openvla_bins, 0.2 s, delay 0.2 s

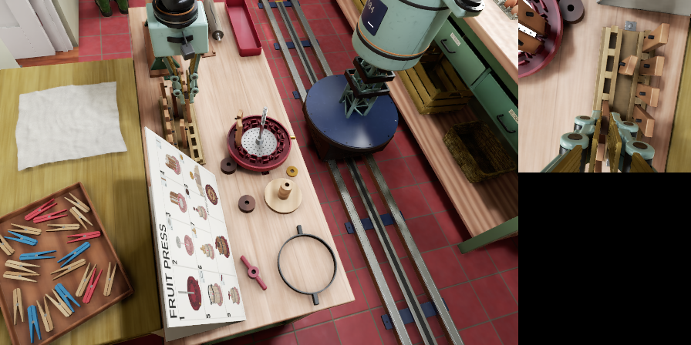R -196 -211 887, -11 49 87, -97 16 -21, 9. Camera 816, 11 -49 -87

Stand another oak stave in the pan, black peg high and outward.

147 130 105 122 155 175 1
